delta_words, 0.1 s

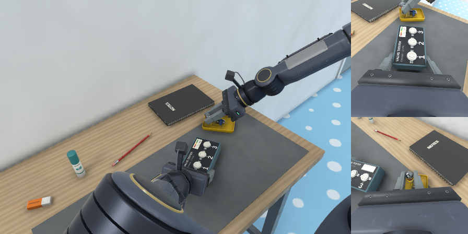R 70 588 662, -78 62 6, 7 0 100, 21. L 16 607 466, 33 59 74, 91 0 -41, 80. Camera 631, -5 66 75, 100 7 0

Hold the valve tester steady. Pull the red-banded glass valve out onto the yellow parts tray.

R down 1 open 16 L right 1 down 1 away 1 tipaway 0 close 10
